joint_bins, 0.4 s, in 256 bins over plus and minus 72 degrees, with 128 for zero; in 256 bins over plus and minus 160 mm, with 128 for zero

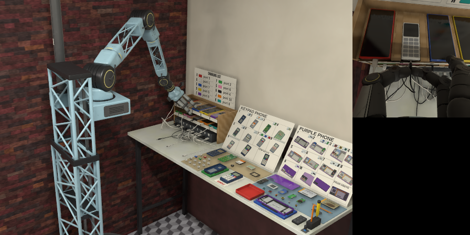R joints -28 56 -2 100 64 -18 49, 826 288 178, 60 -3 -80, 1 -100 5, 0, tips 0 -13 158, 30 94 176, 0 9 161, -30 96 176. Torso joints 764. Camera -784 -1840 1063, 55 76 -34, 81 -58 1

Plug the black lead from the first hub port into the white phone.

128 129 127 126 130 129 126 0 128 128 128 128 128 128 128 128 128 128 128 128 128
